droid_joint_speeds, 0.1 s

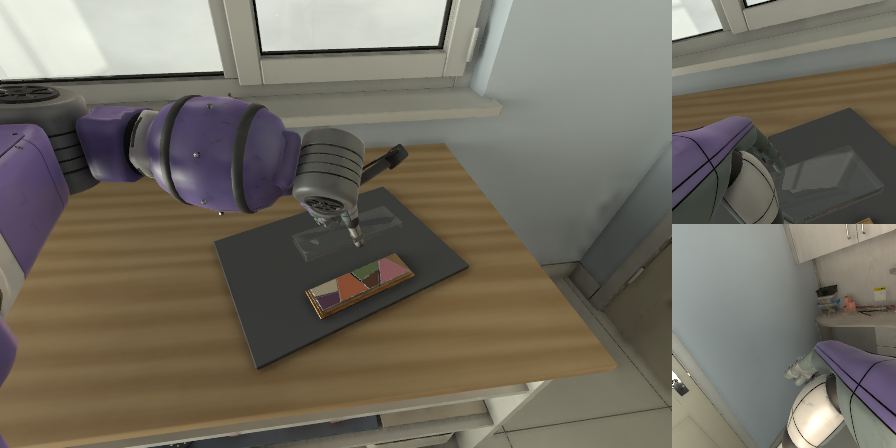R joints 61 130 12 138 -94 104 -15, 353 -408 436, 74 -30 -60, -38 -92 0, 96, tips 15 -12 123, 21 106 124, 4 106 125, -13 107 122. L joints 113 63 -90 125 45 -92 134, 518 264 84, 26 -21 -94, -44 -90 8, 37, tips 15 -10 124, 15 -79 125, 6 -45 64, -11 -42 57. Torso joints 325. Base. Head 35 42. Camera 182 48 452, 61 43 -67, 58 -82 0

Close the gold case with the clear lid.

[0.00, 0.00, 0.00, 0.00, 0.01, 0.00, 0.00, 0.00, 0.000, 0.000, 0.000, 0.000, 0.000, 0.000, 0.000, 0.000, 0.000, 0.000, 0.000, 0.000, -0.16, -0.21, -0.10, 0.20, -0.07, -0.10, 0.41, 0.77, 0.000, 0.000, 0.000, 0.000, 0.000, 0.000, 0.000, 0.000, 0.000, 0.000, 0.000, 0.000, -0.001, 0.000, 0.000, 0.00, 0.00, 0.00]
